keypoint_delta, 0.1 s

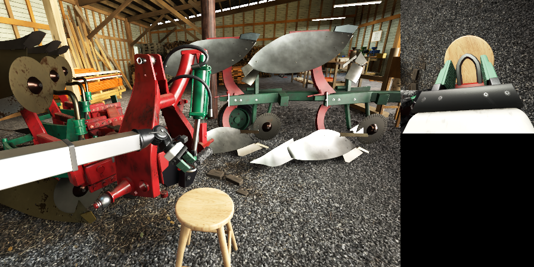R -74 426 796, 68 71 -17, -34 11 -93, 52. Camera 1122, -2 34 94, 100 5 0

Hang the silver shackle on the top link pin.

R494445500495499515513502531
